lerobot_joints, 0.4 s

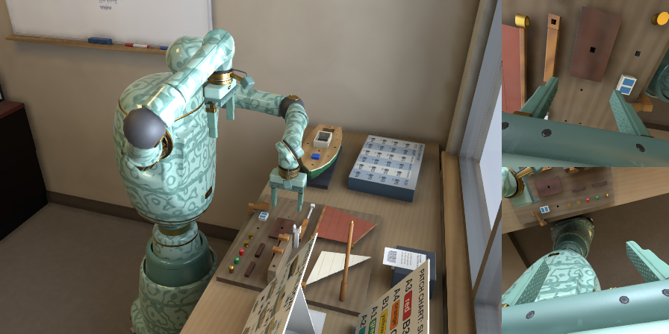R joints 148 47 -86 113 -97 143 -160, 303 -200 1279, 0 0 -100, 0 -100 0, 110. L joints 93 6 -91 89 -129 108 -42, 449 -31 933, -1 1 -100, -100 1 1, 74. Torso joints 306. Base. Camera 752 -1245 1800, -29 82 -50, 94 33 -1
{"right_j1.pos": 148.3, "right_j2.pos": 46.8, "right_j3.pos": -86.5, "right_j4.pos": 112.5, "right_j5.pos": -97.0, "right_j6.pos": 143.4, "right_j7.pos": -160.1, "right_grip.pos": 100, "left_j1.pos": 93.1, "left_j2.pos": 6.5, "left_j3.pos": -91.5, "left_j4.pos": 88.7, "left_j5.pos": -129.0, "left_j6.pos": 107.5, "left_j7.pos": -42.3, "left_grip.pos": 67, "t1.pos": 305.8, "forward.pos": 0.0, "left.pos": 0.0, "turn_left.pos": 0.0}

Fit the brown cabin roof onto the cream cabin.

{"right_j1.pos": 148.3, "right_j2.pos": 46.8, "right_j3.pos": -86.4, "right_j4.pos": 112.5, "right_j5.pos": -97.0, "right_j6.pos": 143.3, "right_j7.pos": -160.0, "right_grip.pos": 100, "left_j1.pos": 90.5, "left_j2.pos": -1.2, "left_j3.pos": -92.7, "left_j4.pos": 80.8, "left_j5.pos": -130.1, "left_j6.pos": 104.8, "left_j7.pos": -41.0, "left_grip.pos": 67, "t1.pos": 305.7, "forward.pos": 0.0, "left.pos": 0.1, "turn_left.pos": 0.0}
